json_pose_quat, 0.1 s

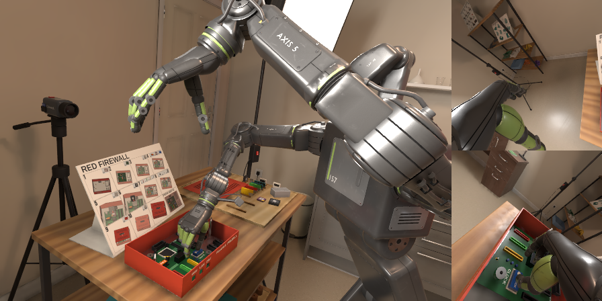R 472 -138 44, 7 6 -100, 71 70 9, 24, tips 14 19 124, 15 73 125, 7 44 74, -10 40 66, -22 39 60. L 576 121 479, 0 0 -100, -100 0 0, 96, tips 15 12 123, 21 -106 124, 4 -106 125, -13 -107 122, -28 -104 102. Base. Camera 609 606 568, -26 -93 -25, -97 24 11
{"right": {"position": [0.472, -0.138, 0.044], "rotation": [0.020, 0.385, 0.922, 0.041], "gripper": 0.024, "thumb": [0.014, 0.019, 0.124], "index": [0.015, 0.073, 0.125], "middle": [0.007, 0.044, 0.074], "ring": [-0.010, 0.040, 0.066], "little": [-0.022, 0.039, 0.060]}, "left": {"position": [0.576, 0.121, 0.479], "rotation": [0.000, -0.707, 0.707, 0.001], "gripper": 0.096, "thumb": [0.015, 0.012, 0.123], "index": [0.021, -0.106, 0.124], "middle": [0.004, -0.106, 0.125], "ring": [-0.013, -0.107, 0.122], "little": [-0.028, -0.104, 0.102]}, "base": [0.000, 0.000, 0.000]}

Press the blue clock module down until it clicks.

{"right": {"position": [0.471, -0.140, 0.033], "rotation": [0.020, 0.387, 0.921, 0.044], "thumb": [0.017, 0.020, 0.125], "index": [0.015, 0.072, 0.125], "ring": [-0.010, 0.041, 0.065], "little": [-0.021, 0.039, 0.060]}, "left": {"position": [0.577, 0.121, 0.478], "rotation": [-0.001, -0.707, 0.707, 0.001]}}
